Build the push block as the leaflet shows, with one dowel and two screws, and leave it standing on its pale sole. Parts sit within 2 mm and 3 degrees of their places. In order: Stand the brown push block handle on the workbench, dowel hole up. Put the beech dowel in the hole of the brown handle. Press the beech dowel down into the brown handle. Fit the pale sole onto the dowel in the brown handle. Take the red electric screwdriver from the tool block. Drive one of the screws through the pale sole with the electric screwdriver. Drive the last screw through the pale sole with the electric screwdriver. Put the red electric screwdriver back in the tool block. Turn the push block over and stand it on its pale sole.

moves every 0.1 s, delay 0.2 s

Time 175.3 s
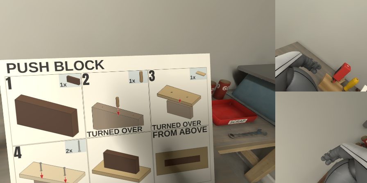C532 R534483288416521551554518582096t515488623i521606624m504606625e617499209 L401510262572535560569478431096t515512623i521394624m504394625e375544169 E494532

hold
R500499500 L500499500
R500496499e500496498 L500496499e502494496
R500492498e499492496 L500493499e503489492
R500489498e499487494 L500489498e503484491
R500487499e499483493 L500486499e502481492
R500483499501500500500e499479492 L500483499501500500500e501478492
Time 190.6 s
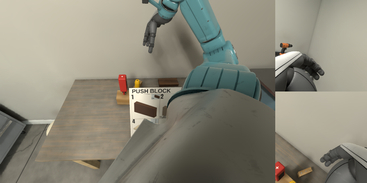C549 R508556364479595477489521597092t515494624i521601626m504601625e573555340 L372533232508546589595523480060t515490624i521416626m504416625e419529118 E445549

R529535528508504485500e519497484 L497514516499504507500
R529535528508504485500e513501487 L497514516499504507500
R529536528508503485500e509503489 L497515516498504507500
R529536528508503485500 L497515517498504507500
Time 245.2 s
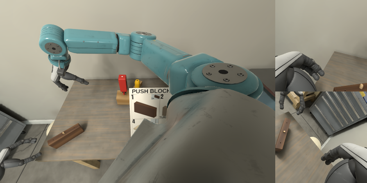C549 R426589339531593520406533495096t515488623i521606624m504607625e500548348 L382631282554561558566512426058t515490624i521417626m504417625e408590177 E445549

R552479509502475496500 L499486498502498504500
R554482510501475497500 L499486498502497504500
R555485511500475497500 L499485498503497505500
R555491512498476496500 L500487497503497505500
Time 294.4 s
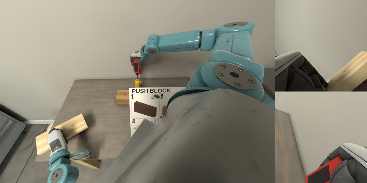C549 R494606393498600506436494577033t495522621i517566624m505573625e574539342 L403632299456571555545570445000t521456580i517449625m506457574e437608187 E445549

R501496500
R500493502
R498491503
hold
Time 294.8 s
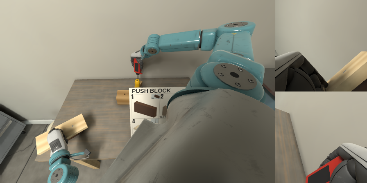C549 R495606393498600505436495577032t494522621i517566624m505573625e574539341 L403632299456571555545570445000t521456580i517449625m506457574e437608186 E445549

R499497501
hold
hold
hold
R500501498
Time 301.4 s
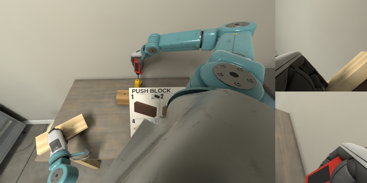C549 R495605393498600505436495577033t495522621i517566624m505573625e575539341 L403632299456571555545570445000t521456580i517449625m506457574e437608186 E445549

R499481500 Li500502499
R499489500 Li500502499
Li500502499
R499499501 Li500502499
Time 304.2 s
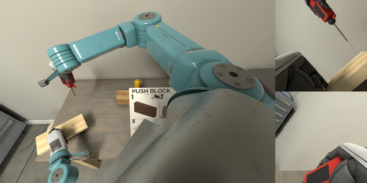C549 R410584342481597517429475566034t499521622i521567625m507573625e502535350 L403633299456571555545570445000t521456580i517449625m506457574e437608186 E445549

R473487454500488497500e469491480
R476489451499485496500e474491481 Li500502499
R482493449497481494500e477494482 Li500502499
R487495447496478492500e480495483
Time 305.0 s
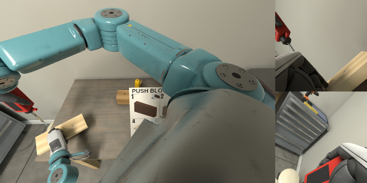C549 R391577301490599507406488532034t498521622i520567625m506574625e478530335 L403632299456571555545570445000t521456580i517449625m506457574e437608186 E445549

R499518497t506524495
hold
hold
hold
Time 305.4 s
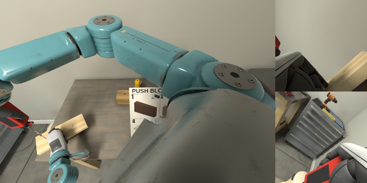C549 R390584292495600503402495518034t498521622i520567625m506574625e475533332 L403632299456571555545570445000t521456580i517449625m506457574e437608186 E445549

Rt509529493i500484495m500489497
Rt513543484i500474490m499484495
Rt514546481i500472488m499483494
Rt515548480i500470487m499480493
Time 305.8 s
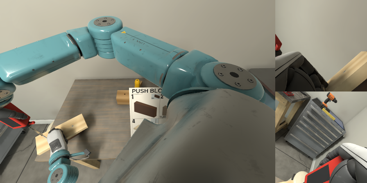C549 R390584292495600503402494518033t496522621i520567624m507574625e475533332 L403632299456571555545570445000t521456580i517449625m506457574e437608186 E445549

Rt518547481
Rt521547482i500472488
Rt524547482i501474489
R500503499501500500500t526547482i501475489
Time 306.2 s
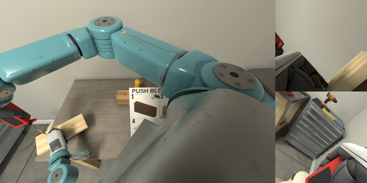C549 R390584292495600502402494518029t488524619i519563624m508572625e475533332 L403632299456571555545570445000t521456580i517449625m506457574e437608186 E445549

R501508498
R502511498501500501500t526548481m497482494
R501512499
R500512500
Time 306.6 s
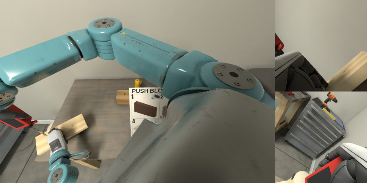C549 R391586291495600503402494518029t490523620i521563624m508572625e475534332 L403632299456571555545570445000t521456580i517449625m506457574e437608186 E445549

R500515500t526548480i499474488m498480493
R500516500
R499507501t527549480i499473487m498480493
hold
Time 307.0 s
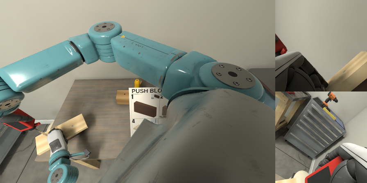C549 R391590291494600504402493518030t491523620i521563624m507572625e474537332 L403632299456571555545570445000t521456580i517449625m506457574e436608186 E445549

hold
hold
R499491500 L500503498
R499483501t521550479e500488500 L501498496
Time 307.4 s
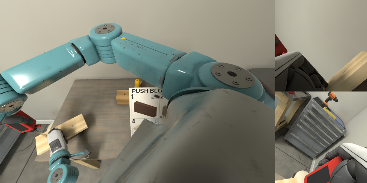C549 R391591291494600504402493518031t495522621i522564625m507573626e475538332 L403632299456571555545570445000t521456580i517449625m506457574e437608186 E445549

R499477504e501485501 L502494495
R501477510e507486506 L504491495
R504481524e514491513 L506488493
R510489537e522494520 L509487490i500499500
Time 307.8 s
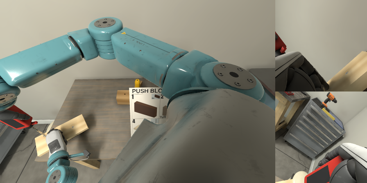C549 R391585292494600504402493518031t494522621i522564625m507573626e475534332 L404630297456572554546570445000t521456580i517454624m506457574e437608185 E445549

R521497540e529500525 L512487485
R530502536t520549479e537501528 L515487482i500499500
R536505533e539502526 L516487479i500499500
R536506533e542502524 L516488480
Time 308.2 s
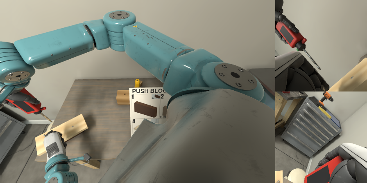C549 R397581306494600504402493518031t494522621i522564625m507573626e484532339 L408625292456572554546569444000t521457580i518455623m506457574e437608180 E445549

R535506532e541503520 L514490483i500499500
R532505529e539503516 L512492486
R526504523e531502511 L510493489i500499500
R518503516 L507495492
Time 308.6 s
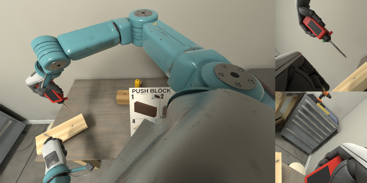C549 R412584320493600504402493518030t493523620i522564625m507573626e501533350 L414620284456572554546569444000t521457581i518456623m506457574e438608172 E445549

R509502508 L503498495
Li500499500
R500499500t520548480m498480493
hold
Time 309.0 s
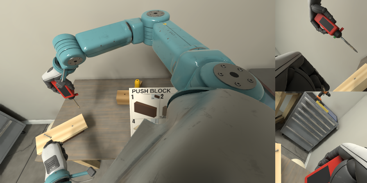C549 R419586326494600504402493518030t493523620i522564625m507573626e511534353 L417619281456572554546569444000t521457581i518456623m506457574e440608169 E445549

hold
hold
hold
R501499500
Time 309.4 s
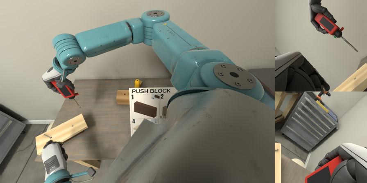C549 R419586326494600504402493518029t491523620i522563624m507573626e511534353 L417619281456572554546569444000t521457581i518456623m506457574e440608169 E445549

hold
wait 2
Li499494502
Lt500498507i498486504
Lt499506528i497468506
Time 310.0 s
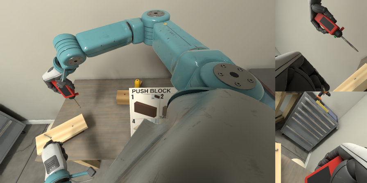C549 R419586326494600504402493518029t491523620i522563624m507573626e511534353 L417619281456572554546569444000t521457581i518456623m506457574e440608169 E445549

Lt496530542i497452502
Lt495554535i499451497
Lt496550517i500465495
Lt498530502
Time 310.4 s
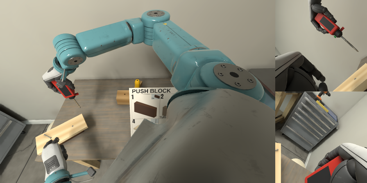C549 R419586326494600504402493518029t491523620i522563624m507573626e511534353 L417619281456572554546569444016t518469615i515421629m506457574e440608169 E445549

Lt499512497
Lt500504499
Lt500499500i500501500
L498500501498502500500t500490501i500507501
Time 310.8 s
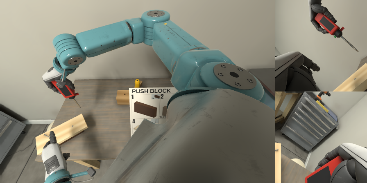C549 R419586326494600504402493518029t491523620i522563624m507573626e511534353 L417619281456572554546569444070t515510623i515396624m506457574e440608169 E445549

L495499502496505499500t500485501i500512501
L492499504493508499500t500486498i500510500
L489499505491511499500t500489492
L488499506489514498500t501487484i500507491
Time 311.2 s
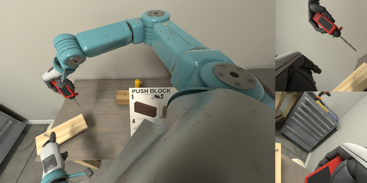C549 R419586326494600504402493518029t491523620i522563624m507573626e511534353 L415618282459574553543567440054t515500624i515406627m506457574e437607169 E445549

L487499506488515498500t500490485i500510484
L487498506488515498500t501490489i501510483
Rt520547481 L487498506489515498500t501489495i501509489
L487499506489515498500t501490498i501510496
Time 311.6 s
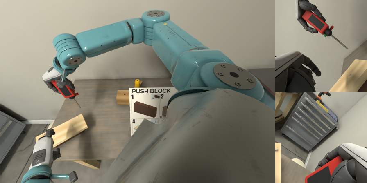C549 R419586326494600504402493518029t491523620i522563624m507573626e511534353 L411618284470583547531555423032t516485609i516419615m506457574e421600171 E445549

L487500506488515497500t501488499i501510499
L487499506488514497500t500493500i501511500
L487499506488514497500i501505500
L487499506489515498500t500498500i500505500
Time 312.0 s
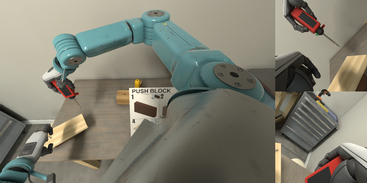C549 R419586326494600504402493518029t490524619i522562624m507572626e511534353 L406618287482591538514540410014t517473606i517431608m506457574e405587174 E445549

L488499507489515498500t500505499i501503499
L488499507488514497500t501497497i502510496m500500497
L488499507488514497500t500499500i500501500m500499500
L487498506488514498500t500496499i500504499m500500499
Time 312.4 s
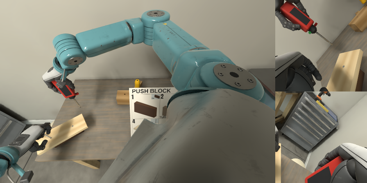C549 R419586326494600504402493518029t490524619i522562624m507572626e511534353 L401618289490596527497527404009t517470606i518436608m506457574e394571181 E445549

L488499507488515498500t501489496i501508496m500500498e495476528
L487501508489515498500t500500501i499498501m500500501e500485531
L486503508489514498500i499495502
R500498499 L486509508492511498500
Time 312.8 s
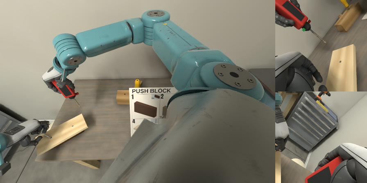C549 R419586326494600504402493518029t489524619i522562624m507572626e511534353 L395618291497599510475508404000t518464604i519444604m506457572e390558193 E445549

L485517508496506499500t500503501
L485521506498502500500
R500499500 L486519505
Rt523547482i498475488 L491513503500500500500
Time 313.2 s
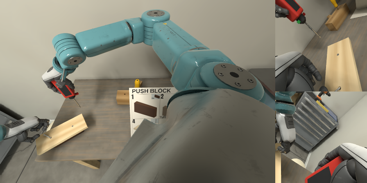C549 R419585326494600504402493518029t489524619i522562624m507572626e511534353 L389623294500600500463500407007t517469606i518437608m506456574e393559205 E445549

L496506502
hold
L500500500
hold
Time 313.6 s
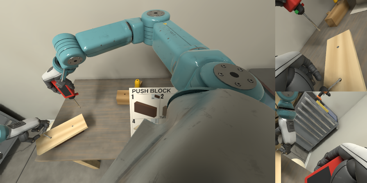C549 R419585326494600504402493518029t491524620i524562624m508573626e511534353 L385628296500600500462500407007t518469606i518437608m506456574e396562209 E445549

L500501499
L500505499
L501509499500499500500
L501511499
L501511498500499500500
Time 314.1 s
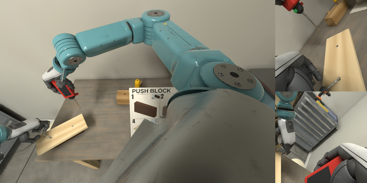C549 R419585326494600504402493518029t491523620i524562624m508573626e511534353 L385629295500600500463500407007t518469606i518437608m506456574e396562209 E445549

L500510499
L500508499
hold
hold
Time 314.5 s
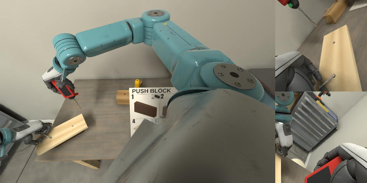C549 R419585326494600504402493518029t491523620i524562624m508573626e511534353 L386633295500600500464500407007t518469606i518437608m506456574e397565209 E445549

L500500500
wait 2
L500501500
hold
Rt522548481
hold
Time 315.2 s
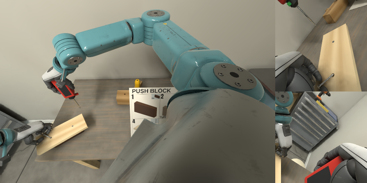C549 R419585326494600504402493518029t491523620i524562624m508573626e511534353 L386634295500600500464500407007t518469606i518437608m506456574e397566210 E445549

hold
L502501501
hold
L502501501
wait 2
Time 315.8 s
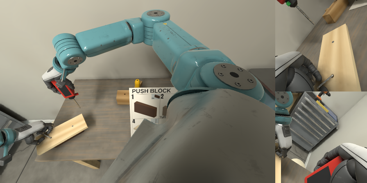C549 R419585326494600504402493518029t491523620i524562624m508573626e511534353 L386635295500600500464500407007t518469606i518437608m506456574e398566210 E445549

hold
hold
L500501500
hold
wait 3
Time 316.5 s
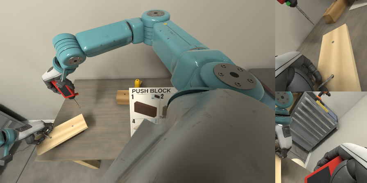C549 R419585326494600504402493518029t491523620i524562624m508573626e511534353 L386635296500600500464500407007t518469606i518437607m506456574e398566210 E445549

Li500499501
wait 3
Rt523548480i496475487 Lt500495500i500504500
hold
Li500505500
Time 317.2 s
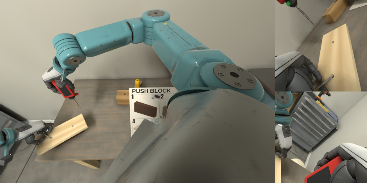C549 R419585326494600504402493518029t491523620i524562624m508573626e511534353 L386635296500600500464500407007t518469606i518437607m506456574e398566210 E445549

Li500505500
hold
Lt500499500i501504500
Lt500498500i500504500
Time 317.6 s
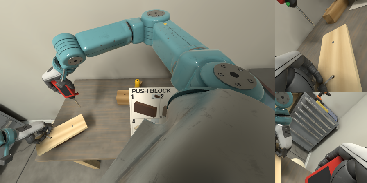C549 R419585326494600504402493518029t490523620i521563624m507572626e511534353 L386635296500600500464500407000t518464606i518442607m506456574e398566210 E445549

Li500504500
Lt500497500i500504500
Lt500496500
Lt500500499i500500501
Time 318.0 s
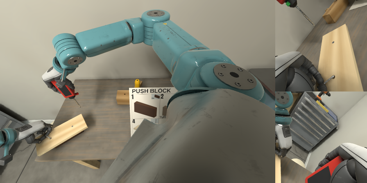C549 R419585326494600504402493518029t490523620i521563624m507572626e511534353 L386635296500600500464500407000t518462606i519446607m506456574e398566210 E445549

Lt500499498i500502499m500500499
Lt501498498i501503498m500500497
hold
L500500500m500500497
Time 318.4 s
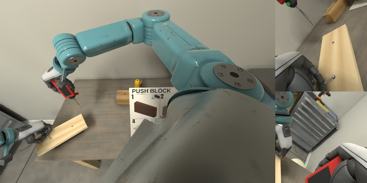C549 R419585326494600504402493518029t490523620i521563624m507572626e511534353 L386635296500600500464500407000t517462606i519447608m506456574e398566210 E445549

Lt500497499m500500497
Lm500500497
Lm500500497
Rt523548480i499474488 L500501500
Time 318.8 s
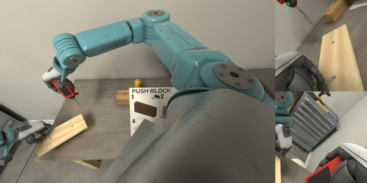C549 R419585326494600504402493518029t490523620i521563624m507572626e511534353 L386635295500600500464500407000t518461606i520447607m506456570e398566210 E445549

Lm500500497
hold
hold
L500497500m500499498
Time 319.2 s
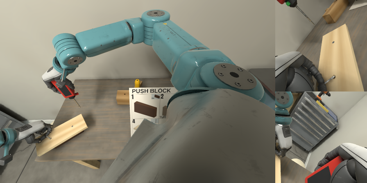C549 R419585326494600504402493518029t491524620i523562624m507573626e511534353 L386635296500600500464500407000t518461606i520447607m506456567e398566210 E445549

L500493499
L500490500
L500490500
L500490500
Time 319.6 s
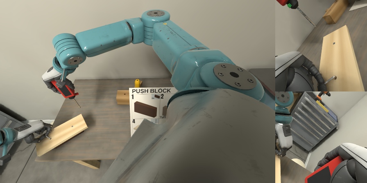C549 R419585326494600504402493518029t491524620i523562624m507573626e511534353 L386633295500600500464500407000t518461606i520447607m506455564e397565210 E445549

L500491500
L500494500
hold
hold
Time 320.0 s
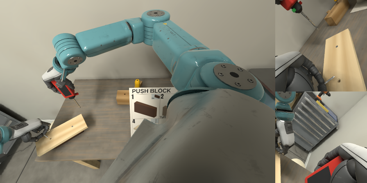C549 R419585326494600504402493518029t491524620i523562624m507573626e511534353 L386629295500600500464500407000t518461606i520447607m506455564e396563209 E445549

hold
L501499500502500504500
L501498500503500507500
L501497499504499509500
L501497499505499511500
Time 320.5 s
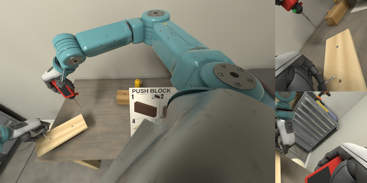C549 R419585326494600504402493518029t491524620i523562624m507573626e511534353 L386629295498600501464500407000t518461606i520447607m506455564e395563208 E445549

L501496499506500512500
L502497499506500512500
L503497499506500513500e495493489
L503496499507500514500
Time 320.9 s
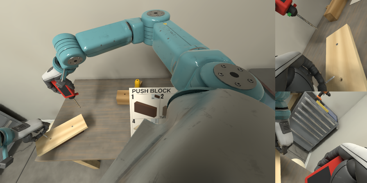C549 R419585326494600504402493518029t491524620i523562624m507573626e511534353 L386627295483598508465501406000t518461606i520447607m506455564e393561202 E445549

L503496499507500514500
L503498498507500515500
L503497498508500516500i500504498
L503497498508500516500
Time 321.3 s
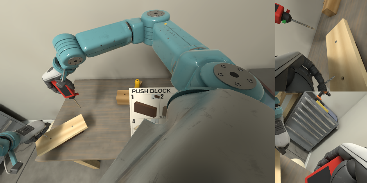C549 R419586326494600504402493518029t491524620i523562624m507573626e511534353 L386626295464592517464503407000t518461606i520447607m506455564e391561197 E445549

L503497499508500516500t501498500
L503497499508499517500
L504497498508499517500
L504498498508500517500
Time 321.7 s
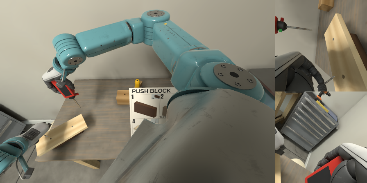C549 R419586326494600504402493518029t491524620i523562624m507573626e511534353 L387624295445579526463505407000t518461606i519447608m506455564e394569192 E445549

L504498498508500517500e512521491
L504499498508500517500
L505499498508500516500
L505499498507499516500
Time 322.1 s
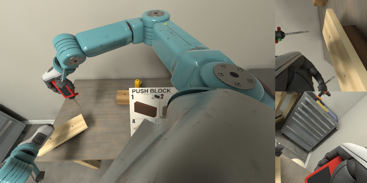C549 R419586326494600504402493518029t491524620i523562624m507573626e511534353 L388623295428560534463507408000t518461606i519448608m506455564e399579187 E445549

L505499498507499516500
L504500498507500515500
L504501498507500514500
L503500498506500513500
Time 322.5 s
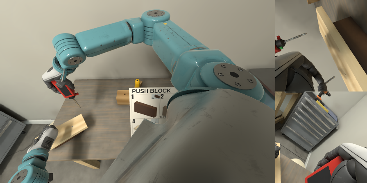C549 R419585326494600504402493518029t491524620i523562624m507573626e511534353 L390621294416538538462508408000t518461606i519448608m506455564e405587185 E445549

L504500498506500512500e510510499
L504501498505500512500e509508501
L504501499505500511500e508507501
L503501499504500509500
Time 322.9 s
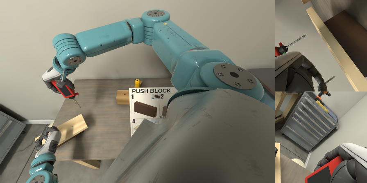C549 R419585326494600504402493518029t491524620i523562624m507573626e511534353 L391621293411518541460509409000t518461606i519448608m506455564e411593183 E445549

L502500499503500505500
hold
L500500500
hold
